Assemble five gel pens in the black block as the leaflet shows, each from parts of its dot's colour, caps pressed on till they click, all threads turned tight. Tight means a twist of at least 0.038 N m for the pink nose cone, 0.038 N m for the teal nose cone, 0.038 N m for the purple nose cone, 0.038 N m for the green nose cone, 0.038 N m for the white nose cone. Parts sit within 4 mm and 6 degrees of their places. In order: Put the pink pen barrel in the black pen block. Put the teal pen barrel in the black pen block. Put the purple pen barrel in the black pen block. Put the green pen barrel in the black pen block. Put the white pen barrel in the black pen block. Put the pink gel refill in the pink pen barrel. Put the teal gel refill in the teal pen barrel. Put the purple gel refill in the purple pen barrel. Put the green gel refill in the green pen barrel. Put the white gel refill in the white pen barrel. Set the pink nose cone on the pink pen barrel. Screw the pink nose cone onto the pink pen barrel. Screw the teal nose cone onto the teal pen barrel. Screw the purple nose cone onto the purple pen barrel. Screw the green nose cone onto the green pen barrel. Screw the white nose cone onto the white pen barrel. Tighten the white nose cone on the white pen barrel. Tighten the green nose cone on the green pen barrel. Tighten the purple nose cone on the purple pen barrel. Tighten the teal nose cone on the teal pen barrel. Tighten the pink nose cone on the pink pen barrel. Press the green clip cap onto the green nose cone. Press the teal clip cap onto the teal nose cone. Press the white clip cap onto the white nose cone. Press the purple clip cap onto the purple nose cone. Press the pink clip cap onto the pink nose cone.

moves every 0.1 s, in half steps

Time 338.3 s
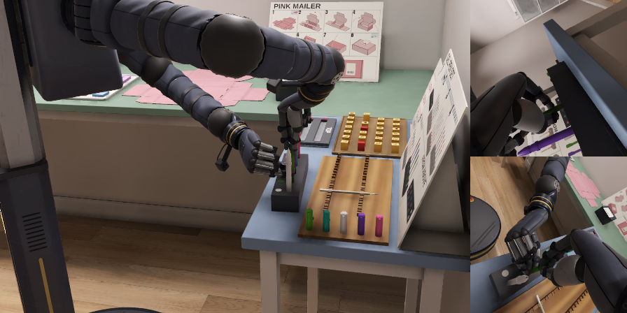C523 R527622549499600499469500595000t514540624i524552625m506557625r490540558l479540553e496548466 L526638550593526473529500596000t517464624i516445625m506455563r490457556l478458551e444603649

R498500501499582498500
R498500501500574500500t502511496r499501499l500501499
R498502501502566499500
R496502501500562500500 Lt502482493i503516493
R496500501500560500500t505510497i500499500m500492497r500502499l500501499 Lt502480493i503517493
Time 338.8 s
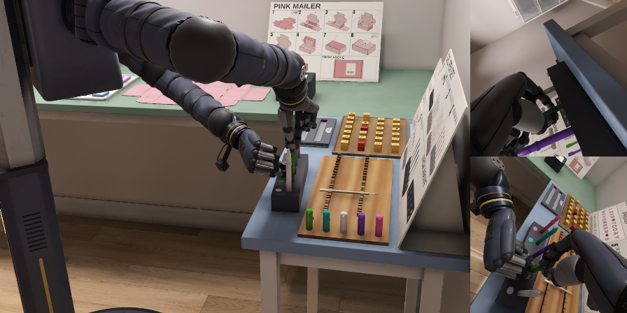C523 R527622549499600499537501593000t512541624i523550624m506558625r490542556l478541551e487548459 L526638550593526472529500596000t516465624i516445625m506455563r490457556l478458551e444603649

R499500503500560500500 Lt502480492i503518492
R501500502500562500500 Lt502478492
R501502502500564500500
R501502502500572500500 Lt502479492
R501502502500584500500e545508533 Li503516493
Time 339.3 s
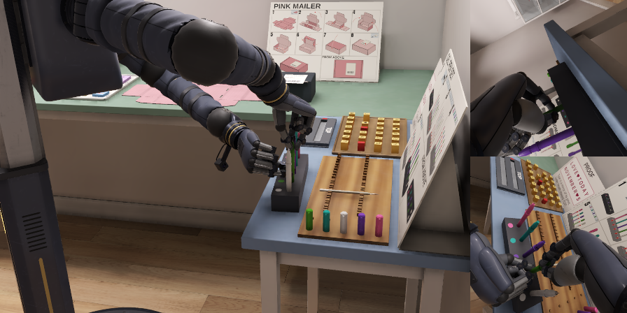C523 R527622550499600500583501556000t512541624i523550624m506559626r490543556l478542551e489549461 L525638550593526472529500596000t516464624i517446625m506455563r490457556l478458551e444603649

R503502501497592499500 Lt502482493i503515494
R503502501497600499500t506509497m499490496 Li502514494
R501502502498606501500t506509497m499489495
R503502501498608501500e574528597 Lt501482493
R502502499496590501500t503505499m500494498
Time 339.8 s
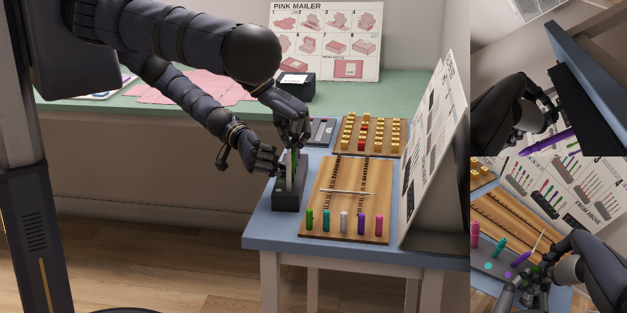C523 R527622550500600502594500465000t513544623i523547623m506556625r490543556l478542551e507555480 L525638550593526472529500596000t517464624i516446625m506455563r490457556l478458551e444603649

R502502499496548501500t501500500i500501500m501501500 Li502513495
R499502498t500498500i500502500m501504501 Lt501485495i502511496
Rt500496500i500503500m500505500 Lt500491497i501505498m500500501r500500501l501501501
Rt500495500i501505501m500505500 Lt500494498i501503499m500501503r500501502l501501502
Rt500492501i502511502m500506500r500499501l500499501 Lm500501504r500501503l501501503
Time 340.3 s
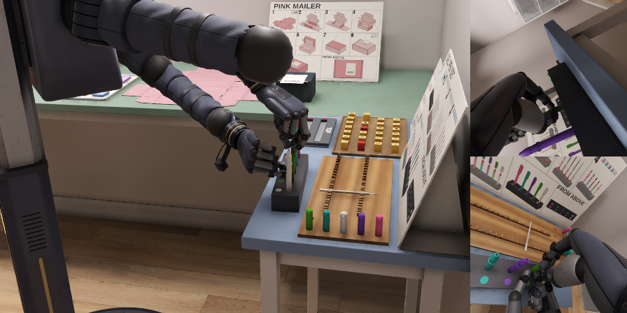C523 R527622550500600500584500446000t513540623i522547622m506561625r490543556l478542551e510557485 L525638550593526472529500596000t516464624i516445625m506455564r490458557l479459551e444603649

Rt501490501i502515502m500509500r500499502l501497503 Lm500501504r500501503l500501503
Rt502492501i502519503r500498506l500499504 Li500506498r500501503
Rt502495500i501519502m501505499r500499504l501498504 Lt500495499m500500502l500501502
Ri499513502m501501500r500499507l501499505
Rt500499500i499500500m500496500r500499505l501499504 Lm500500501
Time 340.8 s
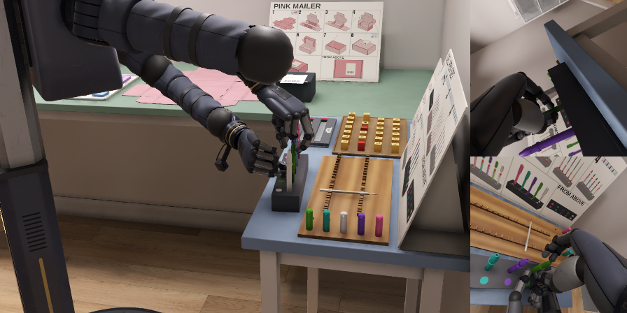C523 R527622550500600500584500446024t515530624i524570625m507570625r490541562l479539556e511557486 L525638550593526472529500596000t516464624i516444625m507456568r490459561l479460555e444603649

Rt500499500i499495500m500495500r500499504l500500503
Ri500494500m500495500
Rr500500501l500500501
hold
Ri500499500
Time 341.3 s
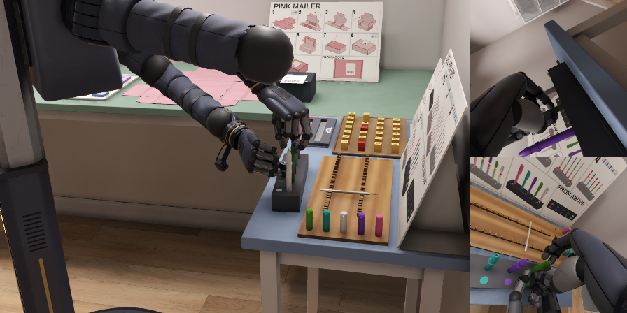C523 R527622550500600500584500446020t515530624i524565626m507564625r490540566l478539559e511557486 L525638550593526472529500596000t516464624i516444625m507456569r490459561l479460555e444603649

hold
hold
hold
hold
Lt500497499i501503499
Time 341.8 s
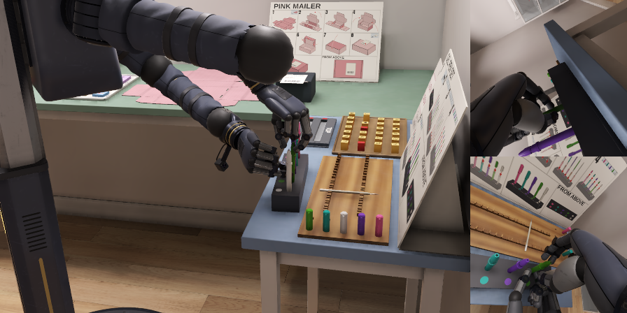C523 R527622550500600500584500446019t515530624i524564625m507564625r490540566l478539559e511557486 L525638550593526472529500596000t516464624i516444625m507456569r490459561l479460555e444603649

Lt500499500i500501500
Lt500502500i500498500
Lt500503500i499497500
Lt500504500i499496500
Lt500505500i499494500m500500501r500500501l500500501
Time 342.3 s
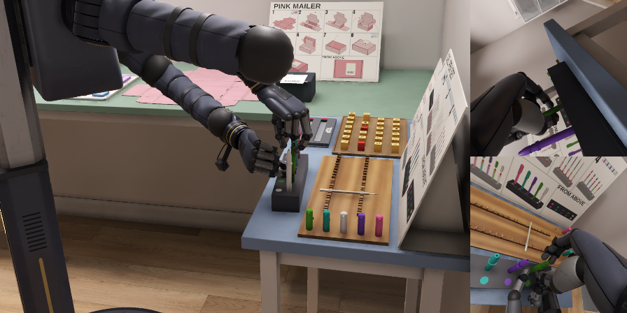C523 R527622550500600500584500446019t515530624i524564625m507564625r490540566l478539559e511557486 L526638550593526473528500596004t516468624i516441625m507456569r490459561l479460555e444603649

Lt499503500m500500502r500500502l500500502
Lm500501503l501501502
Lm500501503r500500502l501501503
Lm500500502r500500502l500500502
Lm500500502
Lr500500502l500500501
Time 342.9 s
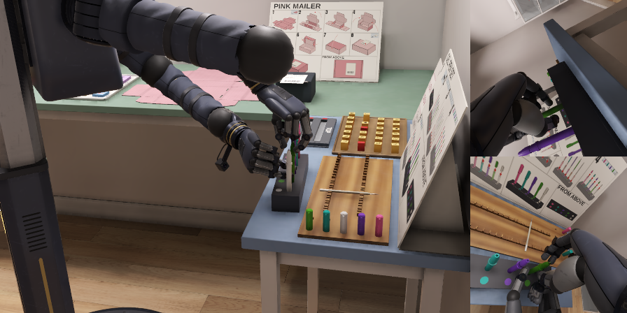C523 R527622550500600500584500446019t515530624i524564625m507564625r490540566l478539559e511557486 L526638550593526473529500596008t515470624i515437625m507457573r490459564l478461559e444603649

hold
hold
hold
hold
L498498501
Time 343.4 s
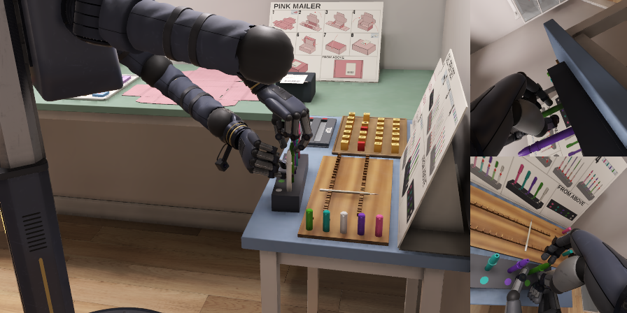C523 R527622550500600500584500446019t515530624i524564625m507564625r490540566l478539559e511557486 L525638550593526473528500596008t515470624i515436625m507457574r490459566l479461559e444603649

L492496503
L487496505
L487496505
L491498503
hold
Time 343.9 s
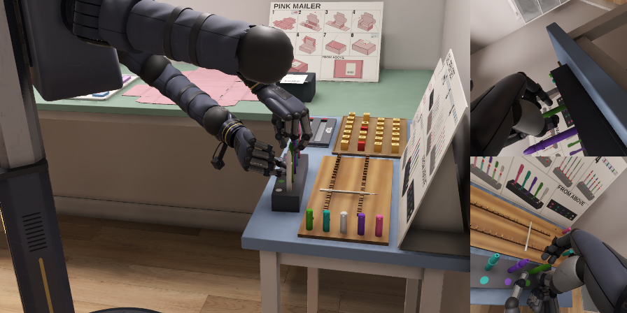C523 R527622550500600500584500446019t515530624i524564625m507564625r490540566l478539559e511557486 L523637551593526473528500596008t515470624i515436625m507457574r490459566l479461559e443604651

hold
hold
L502500499
L503500497
L507500495
L508502497
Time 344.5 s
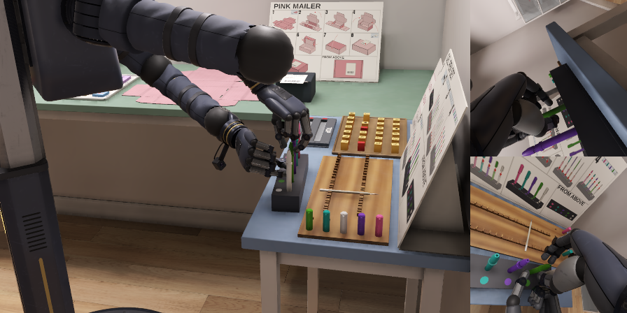C523 R527622550500600500584500446019t515530624i524564625m507564625r490540566l478539559e511557486 L524638550593526472529500596008t515470624i515436625m507457574r490459566l479461559e443604650

L508502499
L508502497
L506500498
hold
hold
L500500500t500497500i501504500
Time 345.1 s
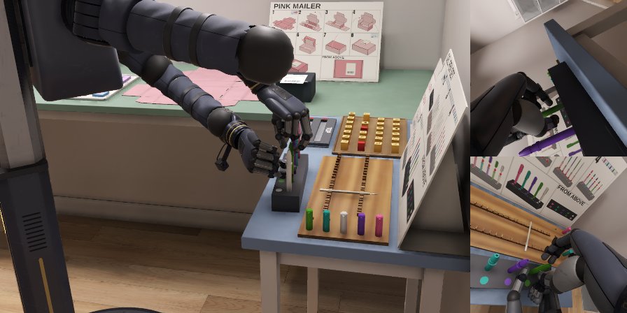C523 R527622550500600500584500446019t515530624i524564625m507564625r490540566l478539559e511557486 L525638550593526472529500596008t515470624i515436625m507457574r490459566l479461559e444603649

Lt500496500i501505500
Li501505500
L500500500t500496500i500505500
Lt500497500
Lt500496500
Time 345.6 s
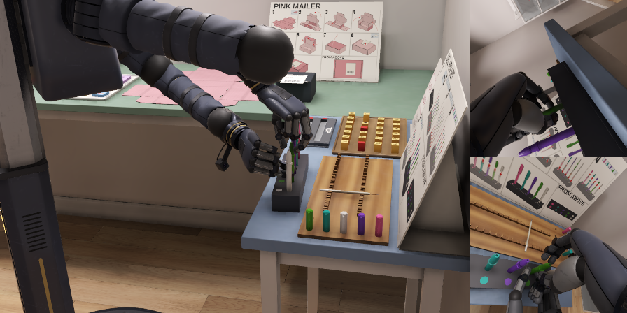C523 R527622550500600500584500446019t515530624i524564625m507564625r490540566l478539559e511557486 L525638550593526473529500596001t515466624i516442626m507457574r490459566l479461559e444603648

Lt500496499i501506498
Lt501488496i502514495m500500498r500500498l500499498
Lt502482492i504520491m500500497r500500497l501500497
Lt502483493i503517492m500500497l501500497
Lt501482493i502518492m500500497r499500497l501499497
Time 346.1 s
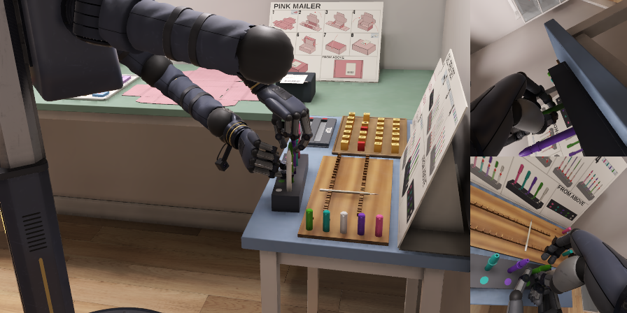C523 R527622550500600500584500446019t515530624i524564625m507564625r490540566l478539559e511557486 L525638549593526472529500596000t516464624i519444625m507457571r491459563l479461557e444603648

Lt502480493i501521491m500500497r499500497l501500498
Lt502479492m500500497l500500498
R500500500500494500500 Lt503478492m500500497r500499497l500500498
R500500500500460500500 Lt503479492m500500497l500500498
R499500498500422500500 Lt503481493i504519492m500500497r500499497l500499498
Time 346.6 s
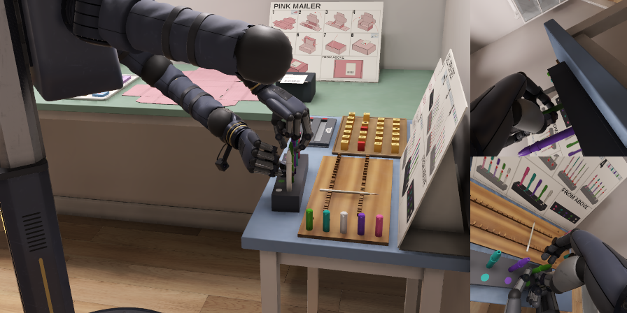C523 R527622550499600500591500458019t515530624i524564625m507564625r490540566l478539559e509556483 L526638550593526472529500596000t515464624i516444625m507457567r490459559l479460553e444603648

R499498496500406500500 Lt502483494i503518493m500500497l500499498
R497498499502402499500 Lt502485495i503516494m500499498r500499498
R500498500502402499500 Lt502486495i503515494m500499498l500499499
R500498500502404499500 Lt501487496i502514495r500499499l500499499
R499498498502414499500 Lt501488496i502512495m500499499
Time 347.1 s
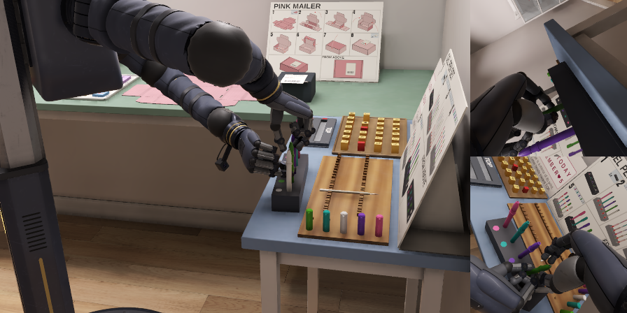C523 R527622550499600499589501545019t515530624i524564625m507564625r490540566l478539559e492550463 L525638550593526472529500596000t515464624i516445626m507456563r490458556l478459551e444603649

R501498497502424499500 Lt501489497i502511496
R502500499502430499500 Lt501490497i502510496
R502498499502434499500 Lt501489496i502511496
R502498499502438499500
R502500499502440499500 Lt501488496
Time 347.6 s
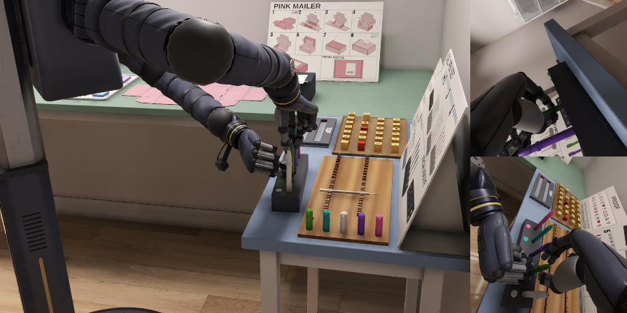C523 R527622550500600499543501590019t515530624i524564625m507564625r490540566l478539559e487548459 L525638550593526472529500596000t515465624i517444625m507455563r490457556l478458551e444603649

R502500499500438500500 Lt502485495i502514494
R503498501500436500500e527496518 Lt502483494i502516493
R501498502500432500500 Li503517493
R501500502500420500500 Lt502481493i503518493
R498502501501408502500 Lt502480492i503519492
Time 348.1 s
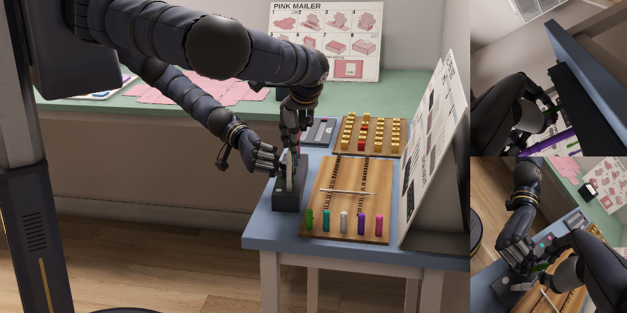C523 R527622549501600499480501598019t515530624i524564625m507564625r490540566l478539559e494548465 L525638550593526472529500596000t515464624i517445625m507455563r490457556l478458551e444603648

R501500502501402502500e560502557 Lt502480493
R501500502500402500500 Lt502482494i502518492
R501498502500402500500 Lt502483494i493518491
R501500502498402501500 Lt503483494i492517492
R501500502497402499500e546502571 Lt503485495i493516493
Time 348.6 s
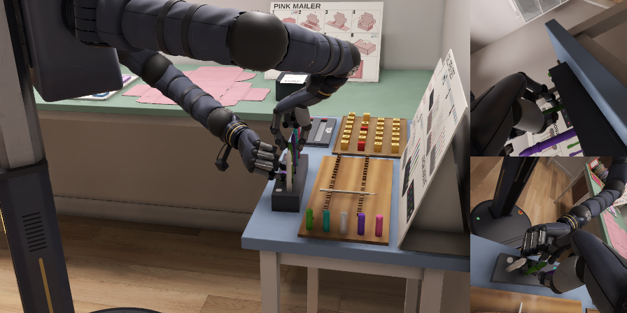C523 R527622550500600501409500542019t515530624i524564625m507564625r490540566l478539559e509550482 L525638549593526472529500596000t516464624i525445626m507455563r490457556l478458551e444604648

R500502500497402499500 Lt504486495i494515493
R500500500497402499500e533498565 Li498514494
R500500500497402499500 Lt504487496i502511496
R500500500497402499500e523492555 Lt504486495i502511496
R500502500497402499500 Lt504484495i502512496
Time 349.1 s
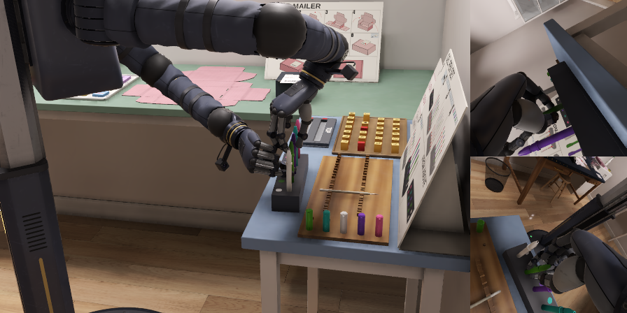C523 R527622550500600501412500453019t515530624i524564625m507564625r490540566l478539559e517549498 L526638550593526473528500596000t516465624i516445625m507455563r490457556l478458551e444603648

R500500500497402499500
R498500501497410499500e509486526
R498500501499444498500 Lt503487496
R496500501 Lt503490496i502512495
R497500499 Lt503491497i502510496
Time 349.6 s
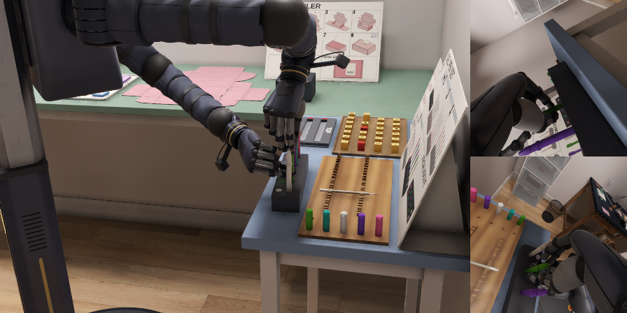C523 R527622550500600500456500410019t515530624i524564625m507564625r490540566l478539559e519547504 L525638550593526473528500596000t516464624i516444626m507455563r490457556l478458551e444603649

Lt502492497i501509497
Lt502489497i501510497
Rt500503500i500496500m500496500 Lt503483494i502516494
Rt500504500i500495500m500495500
Ri500495500m500495500 Lt503484495i503515494
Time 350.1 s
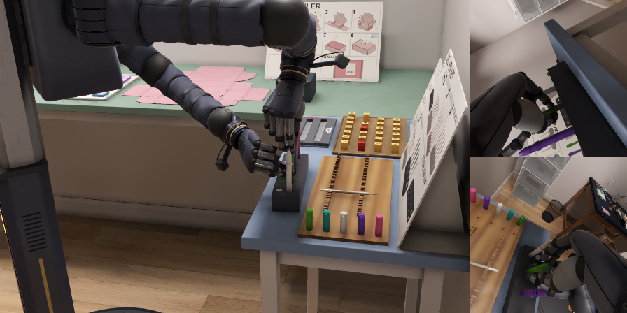C523 R527622550500600500456500410014t515532624i524561626m507561625r490540566l478539559e519547504 L525638550593526473529500596000t516464624i516444626m507455563r490457556l478458551e444603649

Rt500504500i500494500m500495500 Lt503486496i502514495
Rt500504500i500494500m500495500 Lt503487496i502513495
Ri500494500m500495500 Lt503488496i502512496
Rt500504500i500495500m500494500 Lt503490497i502510497
Rt500501499i500497499m500499499 Lt502491497i501508497
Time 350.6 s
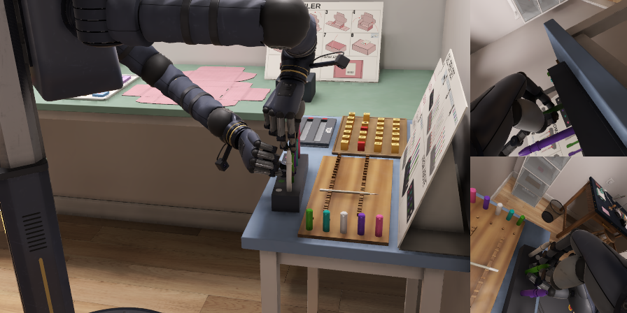C523 R527622550500600500456500410004t515535625i524555626m507554626r490540566l478539559e519547504 L526638550593526473528500596000t516464624i516444626m507455563r490457556l478458551e444603649

Rt501506498i499496498m499498498r500500499l501500499 Lt502492497i501507497
Rt501509497m499498498r500500497l501500497 Lt501494498i500506498m500500501r500500501l501500501
R500500500500506500500t501505499i499498499m500499500 Lt502492498i501507498m500501502
R500500500500538500500i499497499m500499500r500500497 Lt502488496i502511496
R500500500500574500500t501504499m500498499r500500497l500501498 Lt503485495i503515494
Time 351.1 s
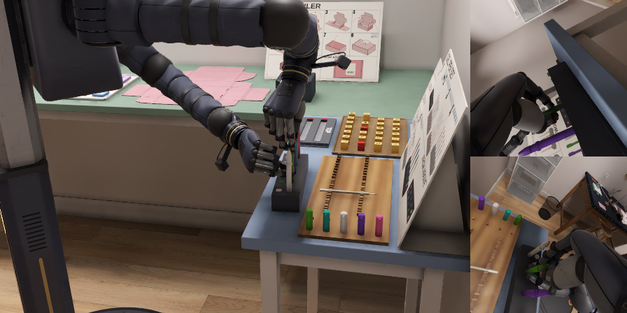C523 R527622550500600500445500417003t514536624i524554626m506554625r490540563l479539556e519548503 L525638550593526472529500596000t516465624i516444626m507456564r490458557l479458552e444603649

R499500498500590500500t501506498i499495498e490510472 Lt502486495i502513495m500500499r500500499
R499500498500592500500t502507498m500497498r500500497l500501498 Ll500500499
R499500498502592499500t503508497i499495498m500497498r500500497l500501498e482506455 Li502513495m500499498
R500500500502592499500t503509497m500495498l500501498 Lt502485495
R499500498500594500500t504510497r500501498l500501498e475498445 Li502514495r499499499
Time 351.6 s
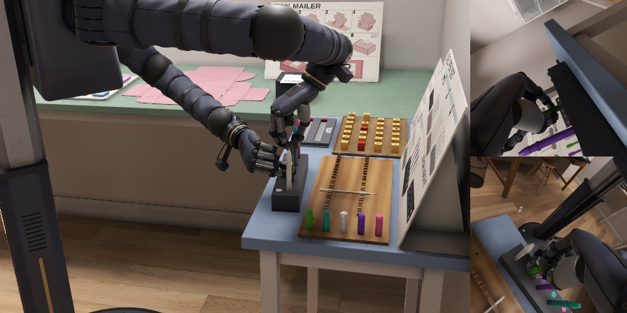C523 R527622550501600499401501489000t513538623i524553625m506554625r490540559l478541553e515550493 L526638550593526472529500596000t516464624i517445626m507455563r490458556l478458551e444603648

R499500498502594499500t503509497i498495498r500501498l500501498
R499500498502592499500
R497500499502592499500r500501499 Lt503486495i502513495
R497500499502592499500 Lt503487496i502511496
R498500501502586499500t505506499i500499500m499494498e452490440 Lt502488496i502510496
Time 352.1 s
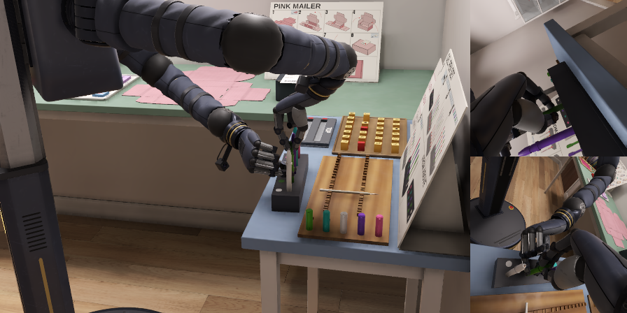C523 R527622550500600499429500570000t510539623i523550624m507556626r490542557l478542551e504550475 L525638550593526472529500596000t516465624i516445626m507455563r489457556l478458551e444603649

R498500501502554499500t502502500i500500501m500498499
Rt501499500i500502500m500501500r500499500 Lt502488497
Rt501497500i500503500m500502500 Lt502486495i501511496
Rt501496500i500505500m500502499 Lt502484495i502513496
Rt501495500i501506500m500503499 Li502512496
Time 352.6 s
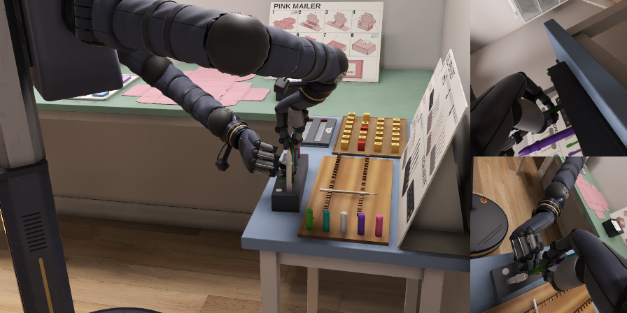C523 R527622550500600500447500585004t510536623i523552624m507559626r491541557l478542551e500549470 L526638550593526473529500596000t516465624i516445626m507455563r489457556l478458551e444603649

Rt502493501i501513501m500508499r500499502l501498502 Lt502486495
Rt503494501m500506500r499501505l500498505 Lt501489496i501511495
Rt503497501i500507501m500503500r500500505l500499504 Lt501491498i501509497
Rt503499501r500500503l500499503 Lt501493498i501508498
Rr500500502l500500502 Lt502489497i502510497
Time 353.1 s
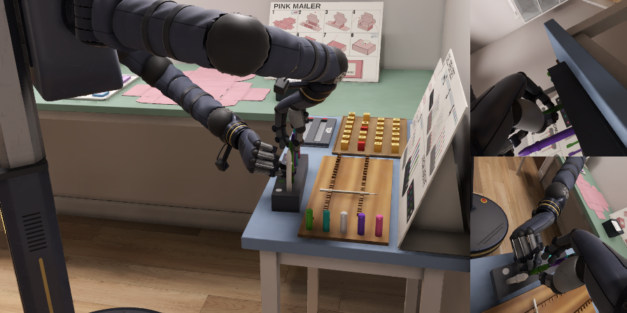C523 R527622550500600500447500585020t514530624i524564625m507565625r490540562l478540556e500549470 L526638550593526473529500596000t516464624i516444626m507455563r489457556l478458551e444603649

Rr500500502 Li502511496
Rl500500502 Lt501492498i501508497
Rr500500502 Lt501494498i501506498m500501501r500500501l500500501
Rr500500502l501500502 Lt500495498i500505498m500501503r500501502l501501502
R500500500500508500500 Li501504499m500501504r500501503l501501503
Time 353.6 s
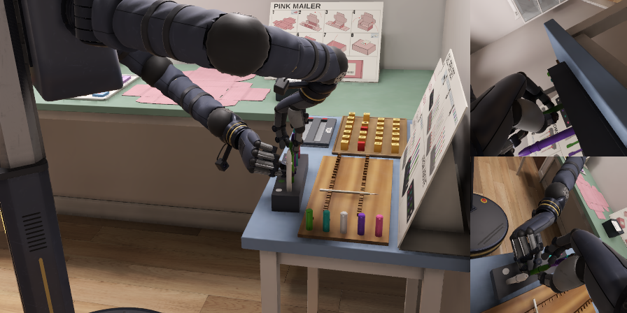C523 R527622550500600500447500585020t515530625i524564625m507565625r490540565l478539558e500549470 L525638550593526473529500596000t516465624i516444626m507456564r490457557l478459552e444603649

R500500500500544500500r500500501 Li501505498r500501503
R500500500500582500500 Lt501491497i501509497r500500501
R497498499500586500500 L497498499t502489497i502512496m500500499r500500499l500499499
R498498501500574500500 Lt502488497i502512496m500499497r500499498l500499498
R499500503500566500500 L498500501t501491498i502510497m500500498
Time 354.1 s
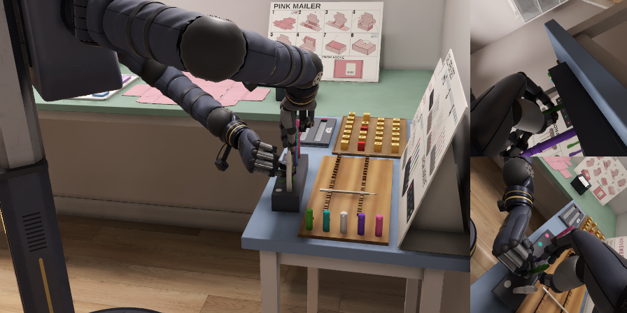C523 R527622549500600499505501600020t515530625i524564625m507565625r490541566l479539559e491548462 L525638549593526472529500596000t516464624i516444626m507456565r490458558l478459553e444603649

R501500504502542499500 Lt500497499i500503499m500500501r500500501l500501500
R501498502 Lt500501500i500499500l500500501
R499498498500502500500 L500500500t500502500i499498500
Lt500503500i499497500l501500501
Lt500504499i499496499
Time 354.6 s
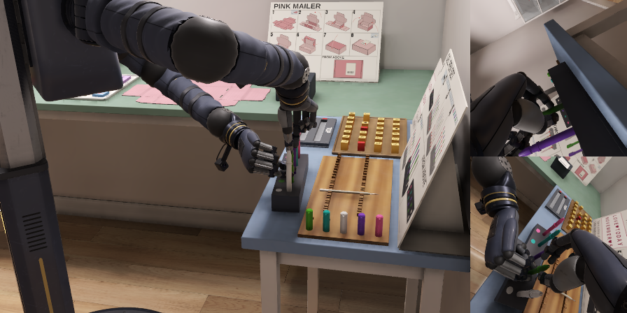C523 R527622550500600500524500597020t515530625i524564625m507565625r490541566l479539559e488548460 L525638550593526473529500596003t516467625i516442626m507456566r490458559l478459553e444603649

Lt500505500i499494500m500500502r500501503l500500502
Lt500502500r500501504l500500503
Li500497500m499500502r500501504
Lm499500502r500501503l501502503
Lr500501503l501502503
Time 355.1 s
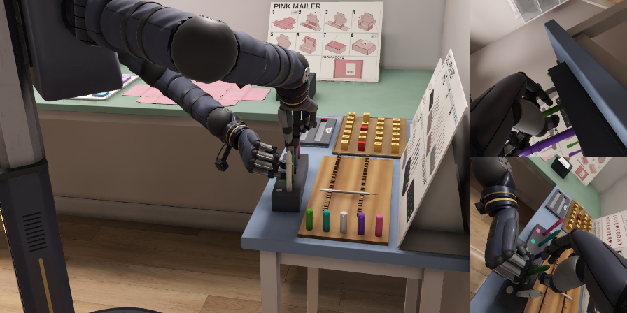C523 R527622550500600500524500597020t515530625i524564625m507565625r490541566l479539559e488548460 L525638550593526473529500596009t515470624i516436625m506456570r490460565l479461558e444603649

Lm500500502r500500502
Lm500500502r500500501l500500502
Lm500500502
Lm500500502
Lm500500502
hold
L494498502m500500502
L489496504
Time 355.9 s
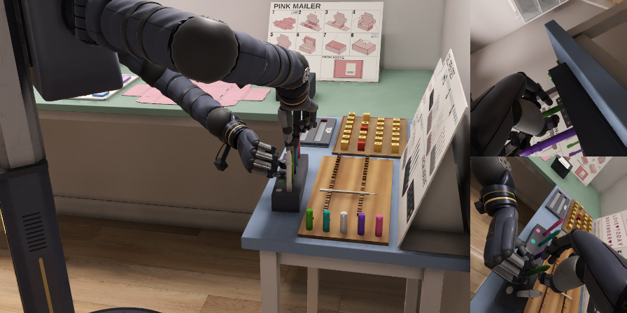C523 R527622550500600500524500597020t515530625i524564625m507565625r490541566l479539559e488548460 L524638550593526473528500596009t515470624i516436625m506456574r490460566l478461560e444603649

L487496505m500501501
L489496504
L492500503
hold
hold
L500498500
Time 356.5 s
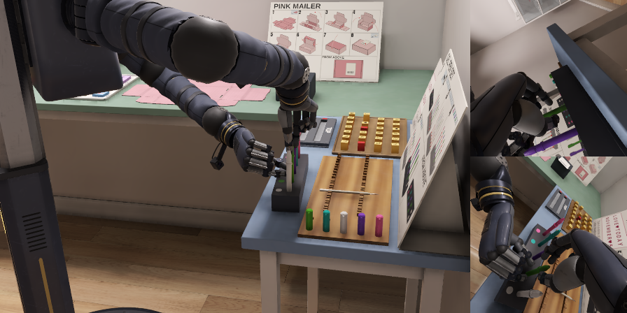C523 R527622550500600500524500597020t515530625i524564625m507565625r490541566l479539559e488548460 L522637550593526473528500596008t515470624i516436625m506457574r490460566l478461560e443604651

hold
L502500499
L506502498
L508500497500502500500
L509500497
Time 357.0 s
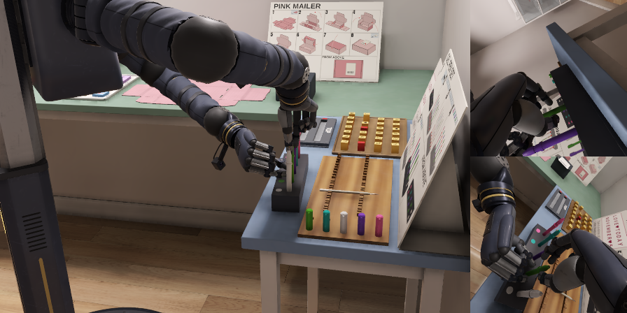C523 R527622550500600500524500597020t515530625i524564625m507565625r490541566l479539559e488548460 L523637550592526472529500596008t515470624i516436625m506457574r490460566l478461560e443603650

L510502499
L508502499
L506500498
L504500499
hold
